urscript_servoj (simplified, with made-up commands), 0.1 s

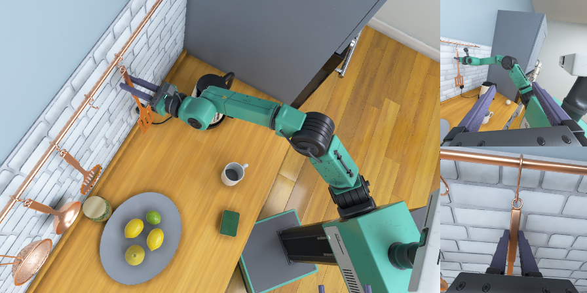R joints 148 34 147 67 2 -12 -8, 594 -667 1404, 69 -70 -18, -71 -70 0, 18. L joints 66 32 -24 105 -46 73 -9, 285 -8 1541, -32 -95 -7, -90 27 35, 80. Torso joints 945. Camera 612 -203 2244, -23 -24 -94, -94 32 15
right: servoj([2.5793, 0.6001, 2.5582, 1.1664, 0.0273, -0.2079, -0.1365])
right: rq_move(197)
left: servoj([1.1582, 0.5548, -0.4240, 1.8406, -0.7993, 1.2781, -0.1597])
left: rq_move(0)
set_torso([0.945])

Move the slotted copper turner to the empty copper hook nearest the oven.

right: servoj([2.4901, 0.6137, 2.5568, 1.1329, -0.0923, -0.3827, 0.0361])
right: rq_move(255)
left: servoj([1.1524, 0.5572, -0.4203, 1.8452, -0.7980, 1.2787, -0.1608])
set_torso([0.946])
